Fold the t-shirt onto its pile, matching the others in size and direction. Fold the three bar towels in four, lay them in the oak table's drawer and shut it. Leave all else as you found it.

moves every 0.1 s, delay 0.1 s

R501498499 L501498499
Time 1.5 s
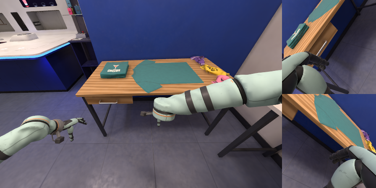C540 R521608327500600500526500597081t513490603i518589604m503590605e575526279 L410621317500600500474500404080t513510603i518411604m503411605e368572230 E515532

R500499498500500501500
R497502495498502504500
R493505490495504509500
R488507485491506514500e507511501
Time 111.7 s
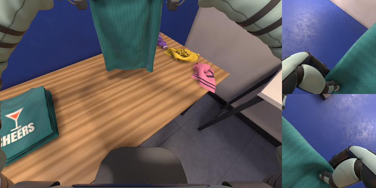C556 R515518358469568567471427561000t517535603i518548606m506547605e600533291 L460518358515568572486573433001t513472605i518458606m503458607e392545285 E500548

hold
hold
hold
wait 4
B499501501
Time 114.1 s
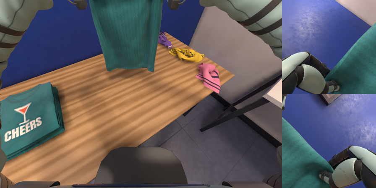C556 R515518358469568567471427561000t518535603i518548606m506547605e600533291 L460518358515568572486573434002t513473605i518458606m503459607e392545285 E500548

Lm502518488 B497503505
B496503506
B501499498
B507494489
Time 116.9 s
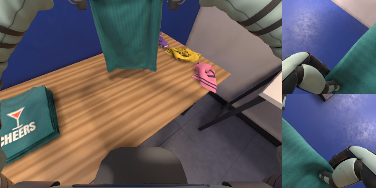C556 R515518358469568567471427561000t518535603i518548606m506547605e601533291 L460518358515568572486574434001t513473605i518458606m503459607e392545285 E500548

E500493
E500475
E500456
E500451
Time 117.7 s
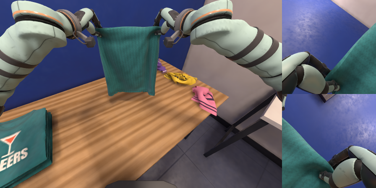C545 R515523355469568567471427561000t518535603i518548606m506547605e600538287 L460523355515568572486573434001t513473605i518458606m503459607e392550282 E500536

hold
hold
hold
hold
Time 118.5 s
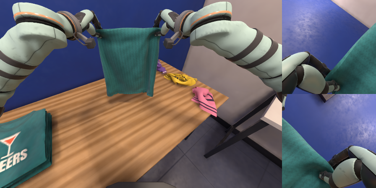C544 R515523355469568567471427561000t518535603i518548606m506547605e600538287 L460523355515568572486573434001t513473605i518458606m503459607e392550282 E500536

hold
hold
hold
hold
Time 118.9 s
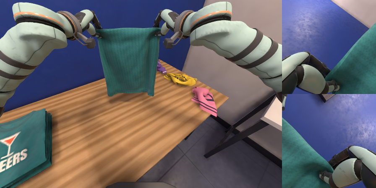C544 R515523355469568567471427561000t518535603i518548606m506547605e600538287 L460523355515568572486573434001t513473605i518458606m503459607e392550282 E500536

hold
hold
hold
hold
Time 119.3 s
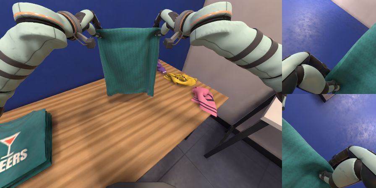C544 R515523355469568567471427561000t518535603i518548606m506547605e600538287 L460523355515568572486573434001t513473605i518458606m503459607e392550282 E500536

hold
hold
hold
hold
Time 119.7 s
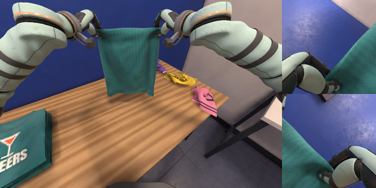C544 R515523355469568567471427561000t518535603i518548606m506547605e600538287 L460523355515568572486573434001t513473605i518458606m503459607e392550282 E500536

hold
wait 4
B498499503
B490493515
B480485532
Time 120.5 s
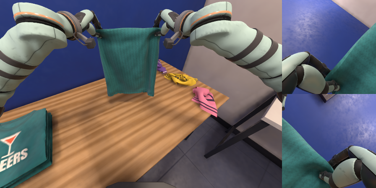C545 R515523355469568566471427562000t518535603i518548606m506547605e601538285 L460524355515568571486573433001t513473605i518458606m503459607e393549280 E500536

B470478547
B464473557
B463471559
B466473554
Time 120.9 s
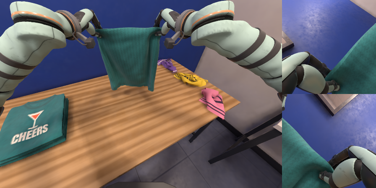C544 R515522354469568567471426561000t518535603i518548606m506547605e601538288 L460522354515567572486574434001t513472605i518457606m503459607e392550283 E500536

B473479543
B484488526
B494498511
B498509508
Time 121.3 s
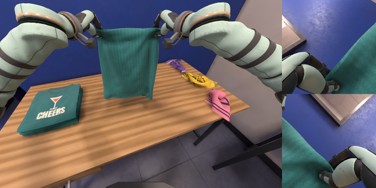C544 R515523356469568567471426561000t518535603i518548606m506547605e598539289 L460523356515568572486573434001t513472605i518457606m503459607e391550284 E500536

B497520513
B494531521
B491542529
B489551535
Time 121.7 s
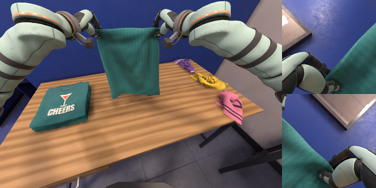C545 R514523355469568566471427562000t518535603i518548606m506547605e598538287 L459523354515568572486573433001t513472605i518457606m503459607e390549281 E500536

B488557539
B487560542
B487562544
B487562544
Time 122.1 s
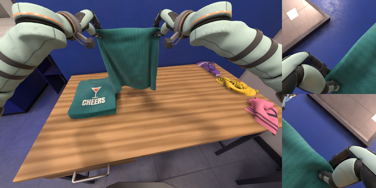C545 R515523355469568566471427562000t518535603i518548606m506546604e600538287 L460523355515568572486573433001t513472605i518457606m503459607e392550281 E500536

B487558541
B489553537
B491546533
B492537527
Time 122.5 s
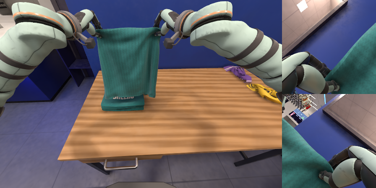C544 R515523355469568567471427561000t519535603i518548606m506546604e602538287 L460523355516568572486574434001t513472605i518457606m503459607e394550283 E500536

B494527518
B497515510
hold
hold
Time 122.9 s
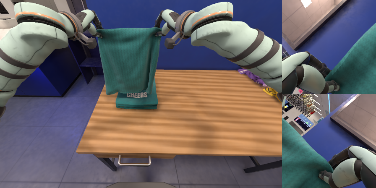C544 R516523355469568567471427561000t519535603i518548606m506546604e603538287 L461523355516568572486574434001t513472605i518457606m503459607e394550283 E500536

hold
hold
hold
hold
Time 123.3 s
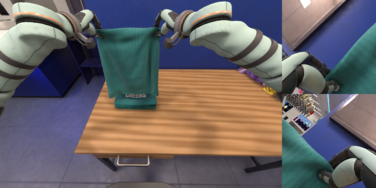C545 R515523355469568567471427561000t519535603i518548606m506546604e600538287 L460523355515568572486573434001t513472605i518457606m503459607e392550282 E500536

hold
hold
hold
hold
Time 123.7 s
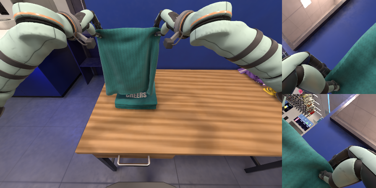C544 R515523355469568567471427561000t519535603i518548606m506546604e600538287 L460523355515568572486573434001t513472605i518457606m503459607e392550282 E500536

hold
hold
hold
hold
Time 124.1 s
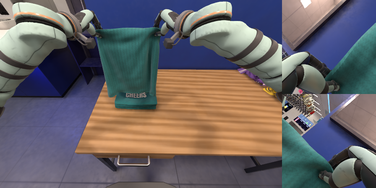C544 R515523355469568567471427561000t519535603i518548606m506546604e600538287 L460523355515568572486573434001t513472605i518457606m503459607e392550282 E500536

hold
hold
hold
hold
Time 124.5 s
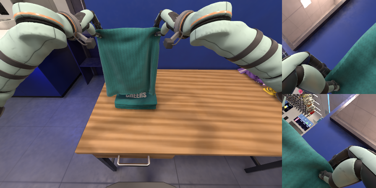C544 R515523355469568567471427561000t519535603i518548606m506546604e600538287 L460523355515568572486573434001t513472605i518457606m503459607e392550282 E500536

hold
hold
hold
hold
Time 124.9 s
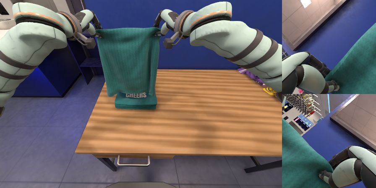C544 R515523355469568567471427561000t519535603i518548606m506546604e600538287 L460523355515568572486573434001t513472605i518457606m503459607e392550282 E500536

hold
hold
hold
hold
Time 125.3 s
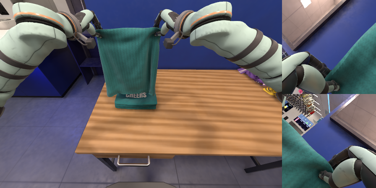C544 R515523355469568567471427561000t519535603i518548606m506546604e600538287 L460523355515568572486573434001t513472605i518457606m503459607e392550282 E500536

hold
hold
hold
hold
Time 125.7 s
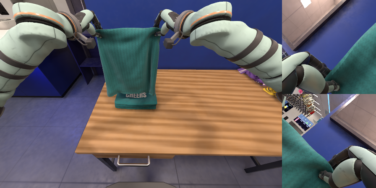C544 R515523355469568567471427561000t519535603i518548606m506546604e600538287 L460523355515568572486573434001t513472605i518457606m503459607e392550282 E500536

hold
B503501500
B512502500
B526504499
B537505498
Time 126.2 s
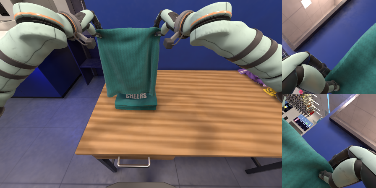C544 R515522356469567567471426561000t519535603i518548606m506546604e600539291 L460522356515567572486574434001t513472605i518457606m503459607e392550285 E500536

B539505498
B533505499
B521503499
hold
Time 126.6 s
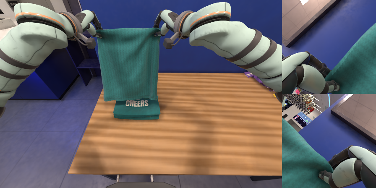C545 R515524354469569566471427562000t519535603i518548606m506546604e601537283 L460524354515569571486573433001t513472605i518457606m503459607e392549278 E500536

hold
hold
hold
hold
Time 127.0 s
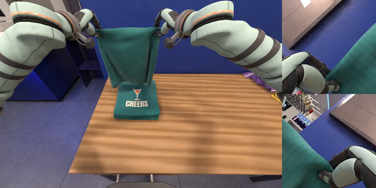C544 R515522355469567567471426561000t519535603i518548606m506546604e600538289 L460522355515567572486574434001t513472605i518457606m503459607e392550284 E500536

hold
hold
hold
hold
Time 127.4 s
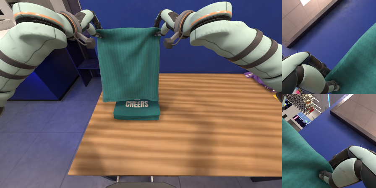C545 R515523355469568567471427562000t519535603i518548606m506546604e600538287 L460523355515568572486573433001t513472605i518457606m503459607e392549281 E500536

hold
hold
hold
hold
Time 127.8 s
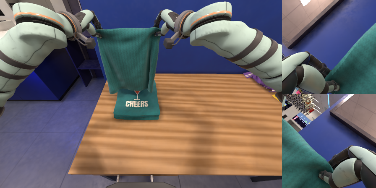C545 R515523355469568567471427562000t519535603i518548606m506546604e600538287 L460523355515568572486573433001t513472605i518457606m503459607e392550282 E500536

hold
hold
hold
hold
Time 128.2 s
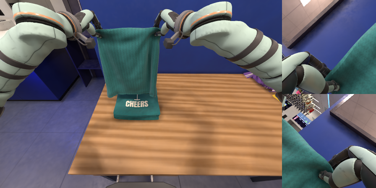C544 R515523355469568567471427561000t519535603i518548606m506546604e600538287 L460523355515568572486573434001t513472605i518457606m503459607e392550282 E500536

R502499505 L502499505
R503499511500501500500 L503499511
R504499514 L504498514501499500500
R504498515501501500500 L503498515
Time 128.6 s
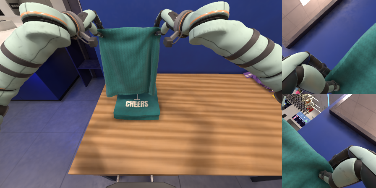C544 R516523360470568567472427562000t519535603i518548606m506546604e599538288 L461523359515568572486574434001t513472605i518457606m503459607e395550284 E500536

R504498517501502501500 L504498517
R504499519501502501500 L504499519
R504499520 L504499520501499500500
R504499521501502500500 L503498522
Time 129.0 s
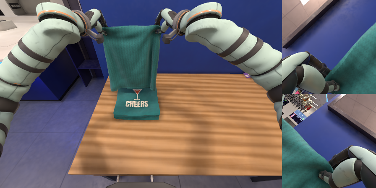C544 R518523369471567568473426562000t519535603i518548606m506546604e596540290 L463523368514567572487574434001t513472605i518457606m503459607e400550288 E500536

R504498523 L503499523502499499500
R504498524501502501500 L503499523
R503499524502502501500 L503499524501499500500
R503500525502502500500 L503499526501499500500
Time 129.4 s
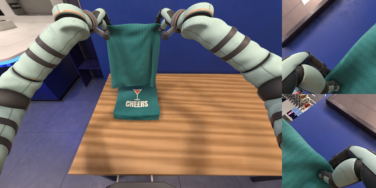C544 R519524380472566570476425562000t519535603i518548606m506546604e591540293 L464524380514567573488575435002t513473605i518458605m503459607e406550292 E500536

R504500525501502500500 L503500526501499500500
R504500525501502501500 L502500525502499500500
R502499524 L501499524i496527483
R501499524e481493506 L500500523
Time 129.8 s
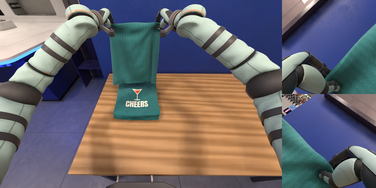C545 R520524392473566570477425562000t519535603i518548606m506546604e584540295 L465524392513566574489575435002t513473605i518458605m503460606e413549295 E500536

R500501523502500500500 L500501523
R500501522 L499502522
R500502521 L499503520502500500500
R500504519 L499504519
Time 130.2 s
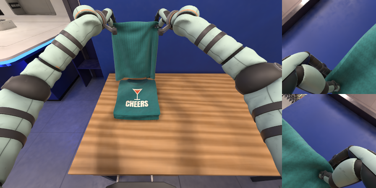C545 R520526403473565571477424561000t519535603i518548606m506546604e575537298 L465526402513565575489576436002t513473605i518458605m503460606e420546297 E500536

R500504516 L499504517
R500504513 L500505514
R500505510 L500505511
R501505507501501501500 L500506508
